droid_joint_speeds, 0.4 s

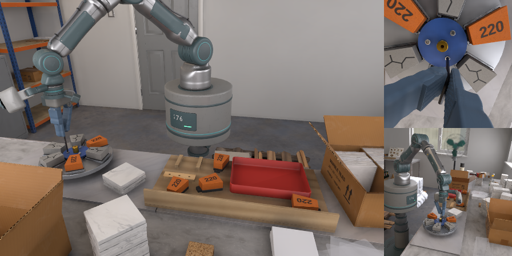R joints 20 47 84 -1 47 59, 635 -218 938, 3 -2 -100, 98 21 3, 4. Torso joints 229. Base. Camera 1157 610 1353, -79 -44 -42, -49 87 -1

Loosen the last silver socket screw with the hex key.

[0.00, 0.01, -0.03, 0.07, 0.03, -2.11, 1.00, 0.000, 0.000, 0.000, 0.000]
